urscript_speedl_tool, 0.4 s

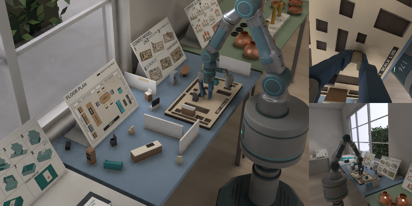R 295 1419 2044, 3 99 -10, 87 -8 -49, 22. Base. Camera 1463, 0 58 81, 100 1 0

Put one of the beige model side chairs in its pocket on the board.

speedl(in_tool([0.005, -0.004, 0.009, 0.10, 0.09, 0.00]), a=5)
rq_move(209)
set_base([0.000, 0.000, 0.000])
